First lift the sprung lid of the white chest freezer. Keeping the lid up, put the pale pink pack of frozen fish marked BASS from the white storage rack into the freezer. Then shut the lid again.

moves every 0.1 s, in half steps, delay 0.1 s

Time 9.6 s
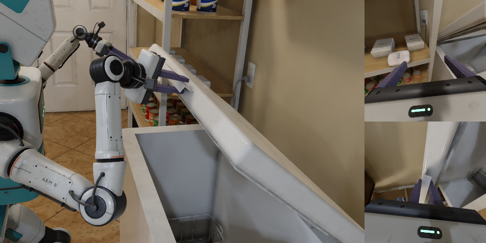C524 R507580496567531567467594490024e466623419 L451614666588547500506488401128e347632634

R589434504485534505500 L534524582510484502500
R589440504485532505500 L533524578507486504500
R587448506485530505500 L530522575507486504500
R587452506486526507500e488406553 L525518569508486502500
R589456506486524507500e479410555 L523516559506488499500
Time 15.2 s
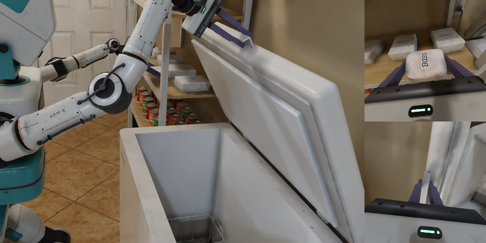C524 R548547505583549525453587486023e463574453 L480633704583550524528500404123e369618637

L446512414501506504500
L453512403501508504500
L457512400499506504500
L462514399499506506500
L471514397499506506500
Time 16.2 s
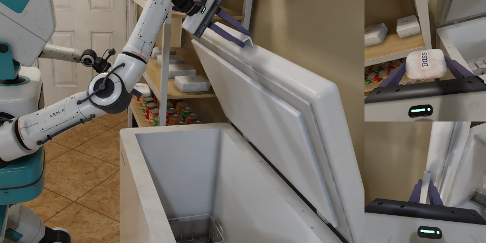C524 R548547505584549525453587486023e463574453 L461642652581556517519503402123e332595631

L543522403499508504500
L550524409499506504500
L555524412501506504500
L561522414501506504500e594594510
L566522417501506504500e603584499
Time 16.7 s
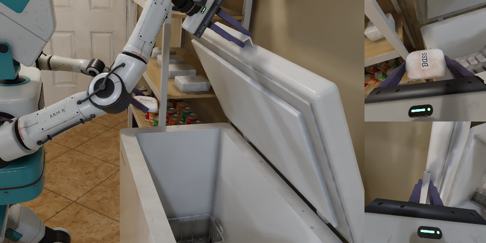C524 R548547505584549525453587486023e463574453 L473649626578561513513505401123e348613637

L570524420501508504500e607572488
L569526424499508504500e604562477
L569530426499506506500e601546472
L570534428501506506500e596534467
L571542432501508504500e589530461
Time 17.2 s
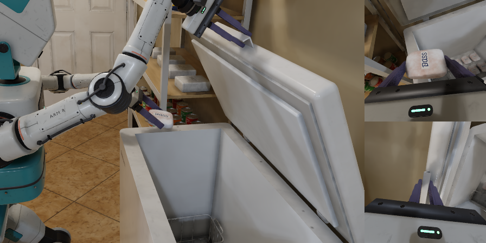C524 R548547505584549525453587486023e463574453 L492657605575565508507505400123e377632633

L570550436501510506500
L567558442498510508500
R509510488 L566562447498510508500
L564572455499510506500
L560578463498510508500
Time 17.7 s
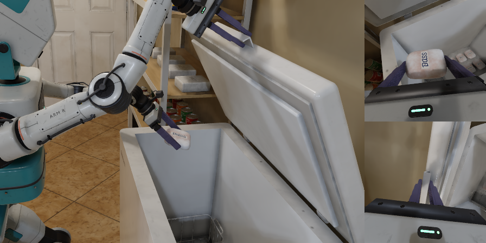C524 R548547505584549525453587486023e463574453 L509670589571570503499505400123e398640621

L556584470498512508500
L552586477498512508500
L549592485498512510500
L543592490498512510500
L538590496498510508500
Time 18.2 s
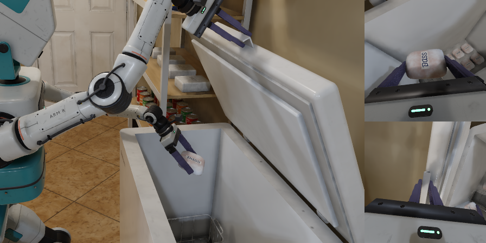C524 R548547505584549525453587486023e463574453 L526695580564577494486503401123e412645607

L533584501497508505500
L526570504497508505500
L519548506499506504500
L509522504
hold
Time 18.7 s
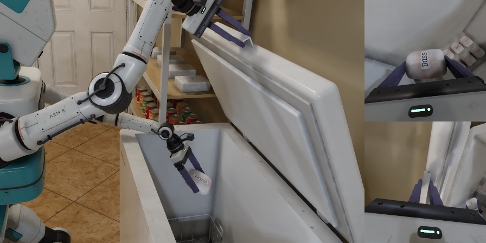C524 R548547505584549525453587486023e463574453 L534715579557581486477500403123e422645592

hold
hold
hold
hold
L501500502
hold
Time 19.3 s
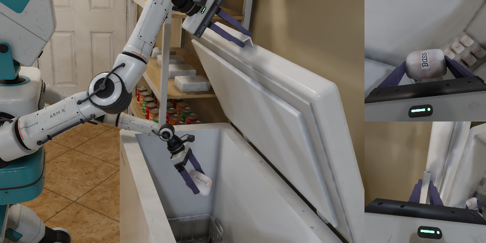C524 R548547505584549525453587486022e463574453 L534716580558581487478500403123e422646591

hold
L500500500500498500510
hold
hold
hold
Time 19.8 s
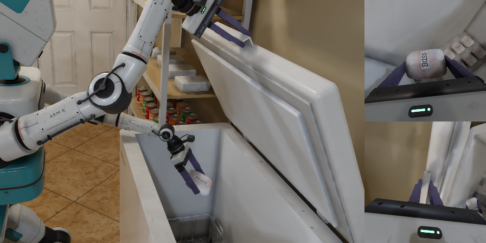C524 R548547505584549525453587486022e463574453 L534717580558581487479500402123e422646591

hold
hold
hold
hold
hold
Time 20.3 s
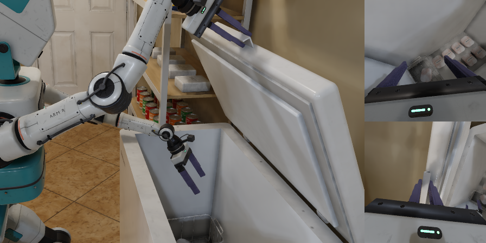C524 R548547505584549525453587486022e463574453 L534716580558580487479500402128e422646591

hold
hold
hold
L498470500500498500500
L496436501501496496500
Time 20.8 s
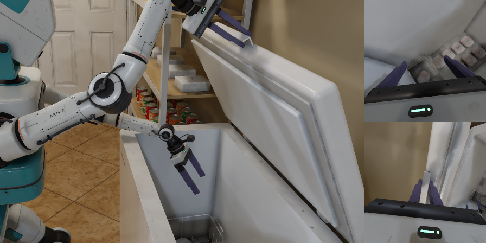C524 R548547505584549525453587486022e463574453 L534716580558581487479500402128e422646591

L493414503501494494500
L491404502501492496500
L492396500501492494500
L492394500499492494500
L491394502499494494500
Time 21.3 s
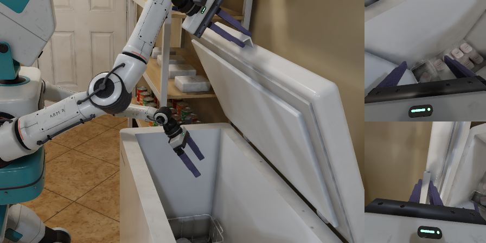C524 R548547505584549525453587486022e463574453 L532693581563578492485502401128e417641604

L491392502499494494500
L491392502499492494500
L489394504501490494500
L479398512502490492500
L467404525500490492500
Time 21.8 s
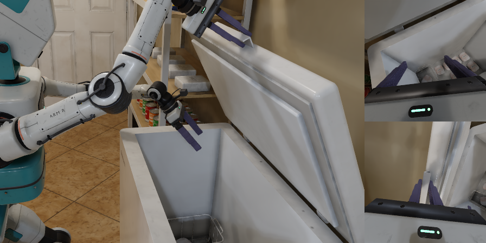C524 R548547505584549525453587486022e463574453 L529663582568573497493502400128e416632611

L454418541500488492500
R507512487 L441434550502486490500
R490520483502500500500 L433456560502486490500
R468532478504496499500 L427474567500486492500
R445546473506492499500 L422486570500486492500
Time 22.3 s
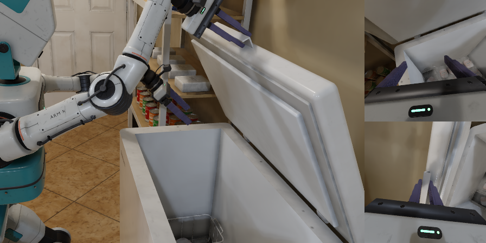C524 R547548505584548525454588487022e464576451 L515642594575566506505503400128e404627623

R433556472508486502500 L420492572502486492500
R425566470510482500500 L420496572502486492500
R418572471512478501500 L420496572501486494500
R418580471512474501500 L420494572501486494500
R422582474512472501500 L422494572502486492500
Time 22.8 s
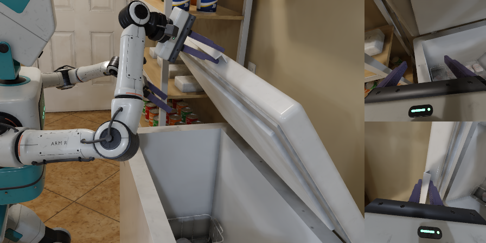C524 R528560500583538542463592489023e470598431 L493640614578560517519503402128e378626635

R424586474512472501500 L421494574502486492500
R427590477512470501500 L421494574502486492500
R431596478512468501500 L420494572502486492500
R435598481510470500500 L422494570502486492500
R442596483508472502500e415598423 L427494567501488494500
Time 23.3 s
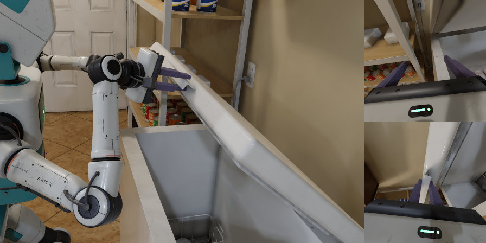C524 R508577496571526565472596492024e461627409 L473638632580554527531502405128e345610637

R451596489508474502500e410594444 L432494562501488494500
R453594489506476501500e415612486 L439496558501488494500
R455600492506476499500e403622510 L447498551501490496500e448466467
R457604492506476499500e388612513 L460498538500492498500
R459612492505478497500 L481498518500496498500
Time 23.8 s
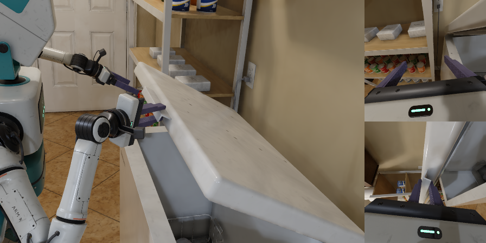C524 R490602492552514584481598495024e437656400 L452637650580548537542500409128e325591627

R464614494505484497500
R470616495503490495500
R474616498503494495500
R480624499501498496500
R484618500501500496500
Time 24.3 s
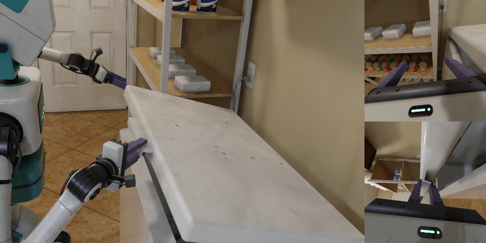C524 R479629489541506591491600497024e401677407 L450636653580547538543500410128e322590625

R489618502501500494500
R495602503501500494500e425510548
R499590504501502496500e449508544
R503572505500500498500
R505560505500500500500
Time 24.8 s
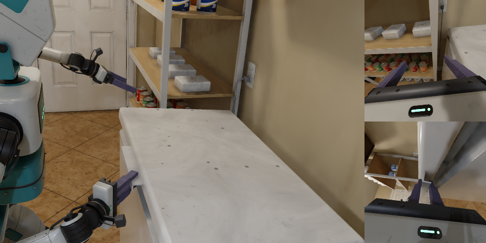C524 R474655488542500591500600500024e376680419 L450636653580547538543500410128e323590626

R506540508
R508518508
hold
hold
hold
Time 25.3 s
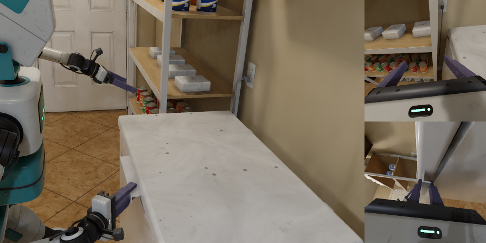C524 R474663487542500591500600500024e372680422 L450636653580547538543500410128e322590626

hold
L503504503
hold
L501504502
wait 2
R508506508500500500540
R508506508500500500540
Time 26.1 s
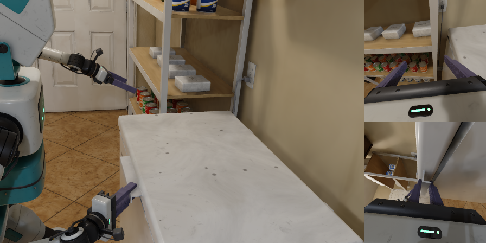C524 R474663487542500591500600500024e372680422 L450636653580547538543500410128e323591626

R508504508500500500540
R508502508500500502540
R503502503500498502530
hold
hold
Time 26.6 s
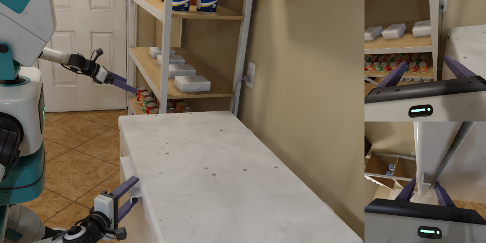C524 R475663488541500591500600500064e374680422 L450637653580547538543500410128e323591626

hold
hold
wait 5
R496500499
R482500496
R463500489
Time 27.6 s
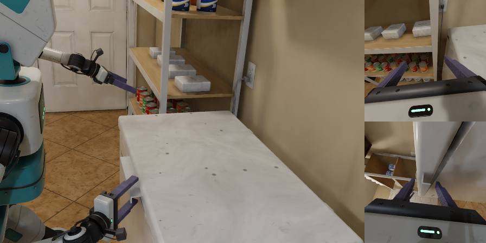C524 R474664488541500591500600500071e373680421 L450637653580547538543500410128e323591626

R444500483
R432500482
R434500483
R444500485
R467500492
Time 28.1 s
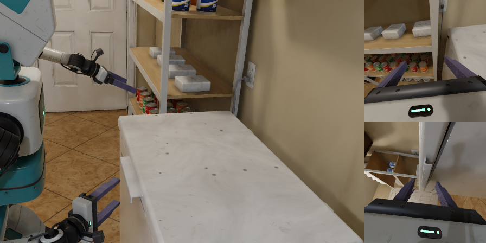C524 R460664484542500591499600500071e357673422 L450637653580547538543500410128e323591626

R488500497
hold
hold
hold
hold
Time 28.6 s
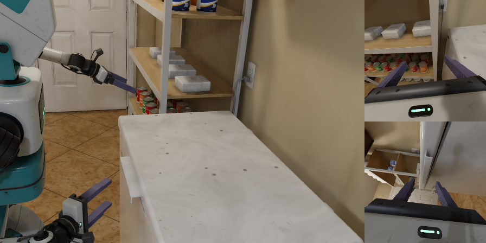C524 R455664483541500591500600500071e353671423 L450637653580547538543500410128e323591626

hold
hold
hold
hold
hold
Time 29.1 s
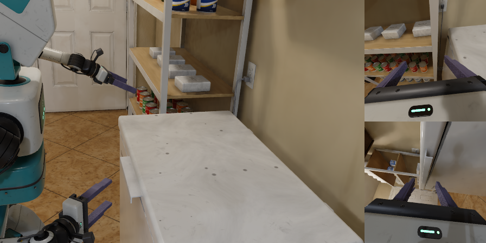C524 R455664483541500591500600500071e353671423 L450637653580547538543500410128e323591626

done
